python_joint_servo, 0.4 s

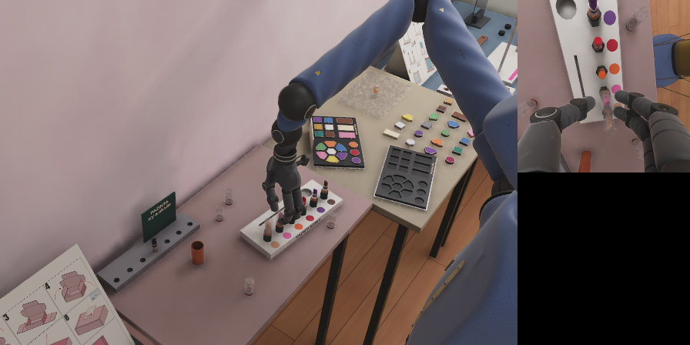R joints 118 37 -122 123 -64 14 15, 629 -156 97, -4 5 -100, -93 37 6, 31, tips 0 -26 177, 15 28 178, -15 28 178. Torso joints 623. Camera 105 819 1211, 39 -64 -66, -83 -56 4
arm.servo_j([2.068, 0.639, -2.127, 2.144, -1.112, 0.243, 0.255])
arm.gripper.move(0.031)
arm.move_thumb(0.000, -0.026, 0.177)
arm.move_index(0.015, 0.028, 0.178)
arm.move_middle(-0.015, 0.028, 0.178)
torso.move(0.623)

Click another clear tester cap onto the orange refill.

arm.servo_j([2.095, 0.625, -2.097, 2.150, -1.134, 0.283, 0.273])
arm.gripper.move(0.029)
arm.move_thumb(0.000, -0.027, 0.176)
arm.move_index(0.015, 0.025, 0.178)
arm.move_middle(-0.015, 0.026, 0.178)
